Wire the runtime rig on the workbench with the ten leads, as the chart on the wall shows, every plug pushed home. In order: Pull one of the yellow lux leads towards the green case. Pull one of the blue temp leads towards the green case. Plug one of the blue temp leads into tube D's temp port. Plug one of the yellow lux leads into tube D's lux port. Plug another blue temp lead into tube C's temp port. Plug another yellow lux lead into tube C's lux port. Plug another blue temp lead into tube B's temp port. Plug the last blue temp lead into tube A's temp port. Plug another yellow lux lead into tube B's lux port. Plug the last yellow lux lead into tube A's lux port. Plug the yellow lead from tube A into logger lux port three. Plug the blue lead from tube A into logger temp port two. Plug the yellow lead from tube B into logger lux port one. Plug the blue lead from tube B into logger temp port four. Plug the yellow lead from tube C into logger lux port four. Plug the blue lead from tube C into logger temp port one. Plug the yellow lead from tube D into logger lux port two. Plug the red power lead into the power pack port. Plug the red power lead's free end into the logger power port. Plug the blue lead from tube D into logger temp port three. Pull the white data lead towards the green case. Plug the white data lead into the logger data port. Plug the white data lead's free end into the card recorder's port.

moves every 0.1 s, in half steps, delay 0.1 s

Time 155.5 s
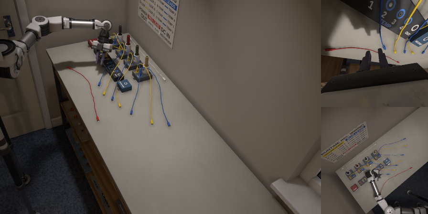C544 R434781622486585449596500473022e357722621

R511516464469480507500
R512520460466480505500
R512524458468482503500
R510532458480488501500
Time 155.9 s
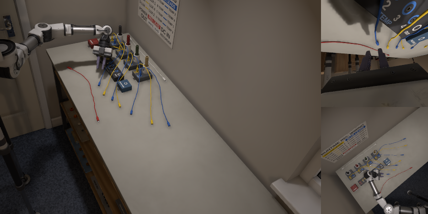C544 R437785614491570429599500488022e359732621

R506534463490494502500e490524498
R503522477496498501500
R501508494
hold
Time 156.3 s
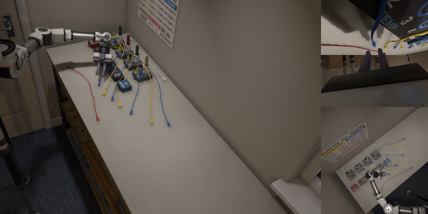C544 R438790607494564424600500492022e358738620

hold
R496514476506500499500
R495528452510502498500
R494532450508502501500
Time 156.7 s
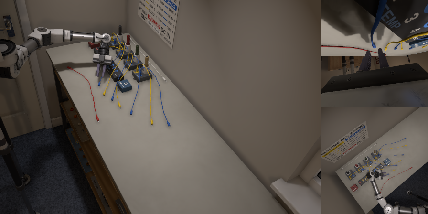C544 R438792604494566426600500492022e357739621

R497530464504500499500
R499526480502500500500
R498518490
R499510496
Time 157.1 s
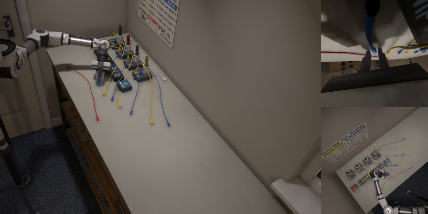C544 R437798597493569428600500491022e353741621

hold
hold
R500502500500500500479
hold
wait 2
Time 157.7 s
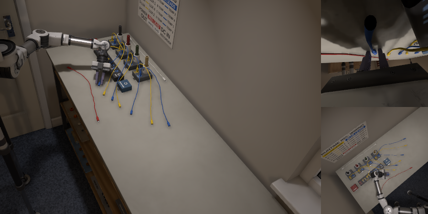C544 R437799597493569428600500491015e353742620

hold
hold
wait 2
R502480500502500500500e503480504
R502456502506502499500e501464506
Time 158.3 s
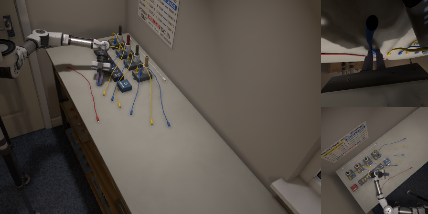C544 R437799597493569428600500491011e353742620

R501444504516510498500e501448506
R499444506524518496500
R500450510530520495500
R500456514532520495500
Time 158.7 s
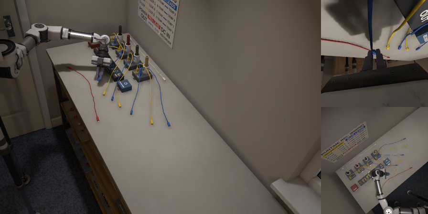C544 R437789598490576436599500484011e354732622

R500462516529520493500
R501468518529520491500
R499472522529520490500
R500474524531520489500
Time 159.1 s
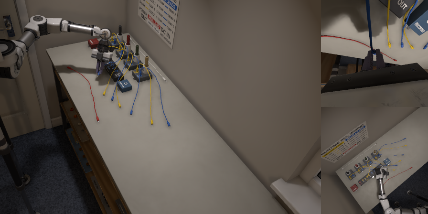C544 R437780601486589457595500469011e355721621

R502480526531520489500e489454496
R502484528528520488500
R501488530526520486500
R501492532526520486500
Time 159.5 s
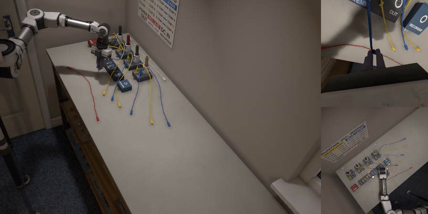C544 R437776607490597480589500455011e353712621

R501494532528520484500
R503496532528520484500
R503500534526520482500
R503502536523520480500e464490500
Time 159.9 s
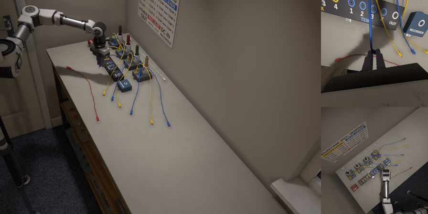C544 R438774614500600501581500442011e347708621

R503504536523520480500
R505504536523520480500
R507504535523520478500
R510506537523520476500
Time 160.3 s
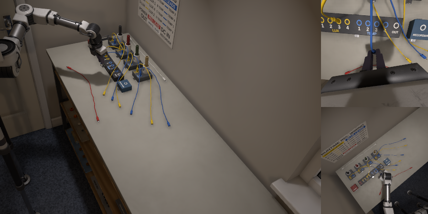C544 R439775622516597517572500430011e339707621

R516506538521520477500
R522506539518520475500e468524501
R530510538518520475500e468526501
R536512537518520475500
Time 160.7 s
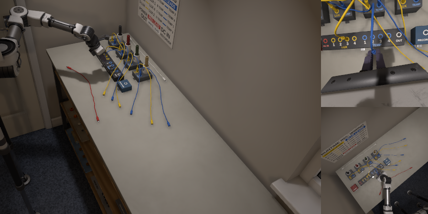C544 R442776630537589527560500420011e331711621

R544518534513516480500
R545524530508510487500
R531528519505504493500
R515524508e509518503
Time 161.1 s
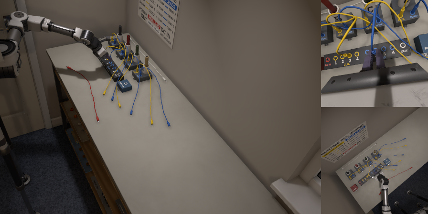C544 R451780637552580530550500413011e331720622

R504514501e506506501
Re500496500
hold
R500500500
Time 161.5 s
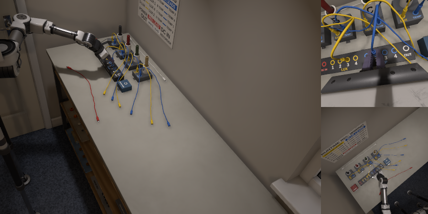C544 R453783638554578531550500413011e332722622

hold
hold
hold
R498506502500500498500
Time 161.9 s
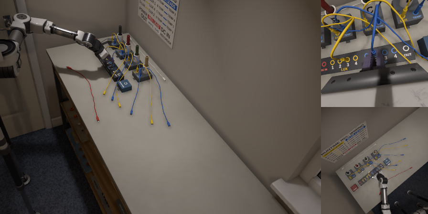C544 R453783638553579531550500413011e332721622

R498512502
R498512500
R500510500
R500508500
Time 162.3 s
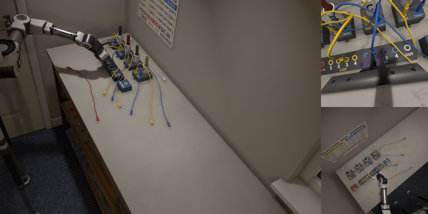C544 R453786639554578531550500413011e332723622

R500508500
R500508500
R500508500
hold
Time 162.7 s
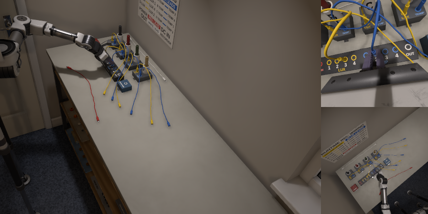C544 R453787638554578531550500413011e332724622

hold
hold
R500514500
R500524500498500502500
R500528500
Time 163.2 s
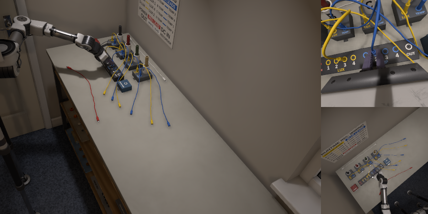C544 R453788638555578531550500413011e332725622

R498530500
hold
hold
R498514500
R500508500
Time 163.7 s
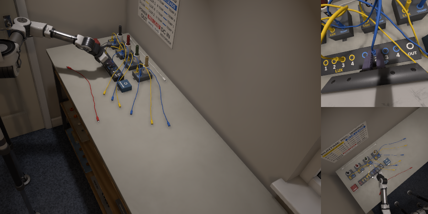C544 R453790638555577531549500413011e331727622

R500504500
R500500500
Re504492501
hold
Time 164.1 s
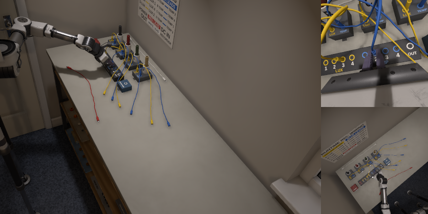C544 R453790638554578531550500413011e332727622

hold
hold
R500500500500500500511
hold
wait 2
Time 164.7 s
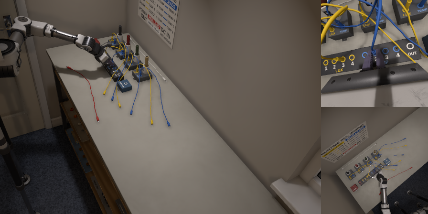C544 R453790638554578531550500413011e332726622

hold
hold
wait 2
R487482494
R474464486498500502500
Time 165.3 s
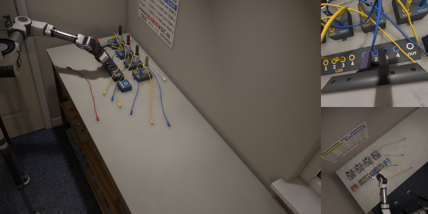C544 R453790638554579531550500413022e332726622

R464452479495496507500
R462452476490490516500
R464460475487484522500
R472470474484482525500
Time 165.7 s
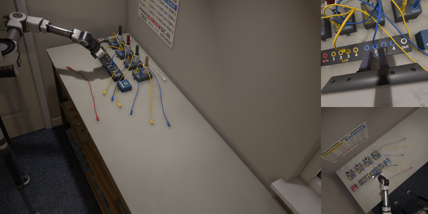C544 R446780635548582530553500415022e328718621

R481482469480482525500e536462497
R491494465480482525500e546468497
R500500462480482525500
R503500465477480524500
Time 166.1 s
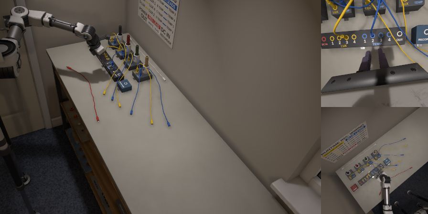C544 R441776628528593523564500423022e335710621

R503504467477480524500
R505506467477482522500
R507506467477482520500
R507504469475482520500
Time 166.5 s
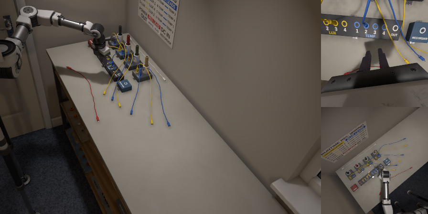C544 R442777621509599510574500433022e346710621

R508504471475482520500e550512496
R508506472474482518500e544510495
R508508472472482518500
R508506472472482516500
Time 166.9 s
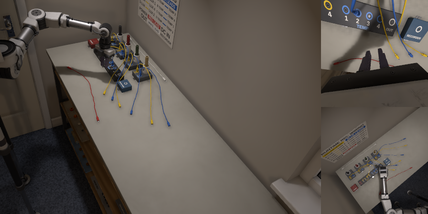C544 R443778614494599491583500444022e356712620

R508506471474482514500
R508508471472482514500
R510508472472482514500
R510508472472480512500
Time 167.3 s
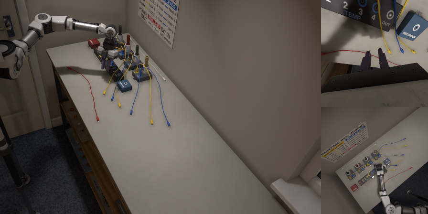C544 R445779608485594469590500456022e363718619

R508510471471480510500
R508512471469482509500
R509514468469482509500
R509516464469482509500e504536497
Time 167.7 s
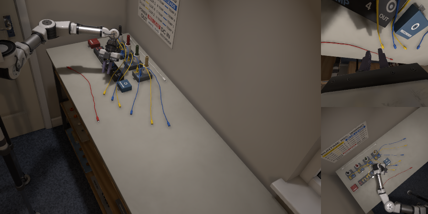C544 R447781602483583447595500469022e367726619

R508520462469482507500
R508524462471482507500
R506532461480488503500
R503534465490494502500
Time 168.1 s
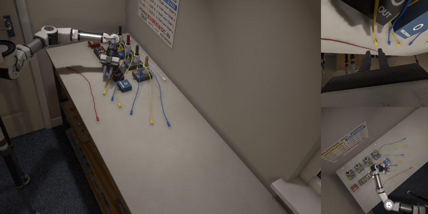C544 R449785593487568428599500483022e368736618

R499522480
R501508494
hold
R500500500
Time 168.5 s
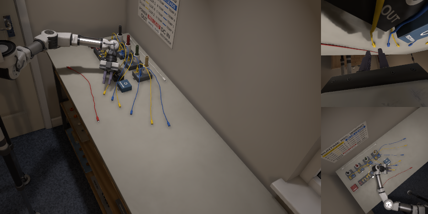C544 R449790589489564424599500485022e367740618

R497502496
R494514477
R491526457500502500500
R493532455e490512500
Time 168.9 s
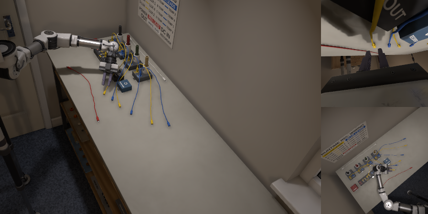C544 R448792585488564424599500485022e366741618

R495532464
R495526481
R498518490
R500510498
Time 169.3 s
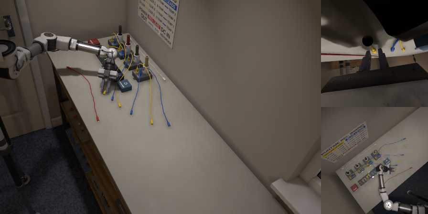C544 R447798579488564424599500485022e365744618

hold
hold
R500502500500500500479
hold
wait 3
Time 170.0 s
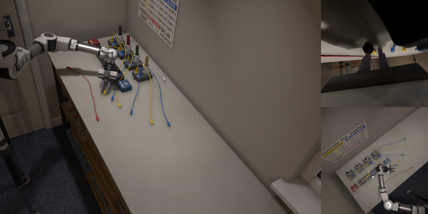C544 R447799578488564424599500484016e365745618

hold
hold
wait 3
R498480502
R497454507502502500500
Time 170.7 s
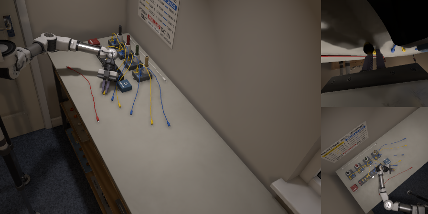C544 R447799578488564424599500485011e365745618

R491430524510506498500e491448509
R486420541518512497500e491428509
R480430556525516494500e491426509
R477448562529518493500e487434506
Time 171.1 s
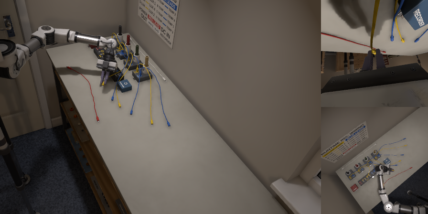C544 R445784585485572432598500479011e363735619

R477462564531518493500e482444503
R477472564531518491500e486446502
R477484560531520489500
R479486560530520487500
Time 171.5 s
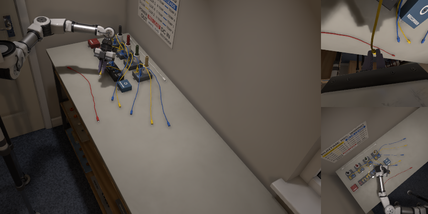C544 R440776599483586452594500466011e360722620

R481490558530518487500
R481492558530518487500
R480494556530518485500e460466500
R480496556530518483500
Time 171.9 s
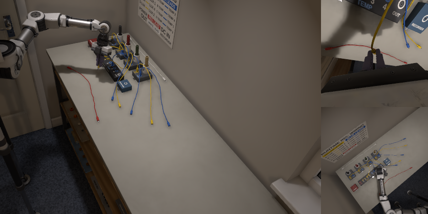C544 R435774612487596475588500452011e354715621

R480498556528518484500
R480500556528520484500
R480502556528520482500
R481502558525518480500e437492498
